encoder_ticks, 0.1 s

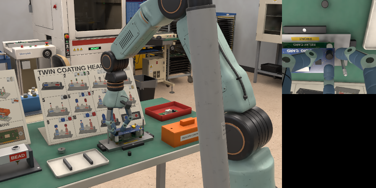R joints 1 16 106 0 48 -47, 446 -12 937, 0 0 -100, 70 71 0, 24, tips 0 -20 147, 17 10 147, -18 10 147. Torso joints 227. Base. Camera -362 715 1394, 66 -70 -29, -73 -69 0
2064,2234,3250,2050,2598,1513,24,0,-20,147,17,10,147,-18,10,147,227,0,0,2048

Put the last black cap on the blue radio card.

2061,2195,3271,2049,2616,1624,24,0,-20,147,17,10,147,-18,11,147,227,0,0,2048
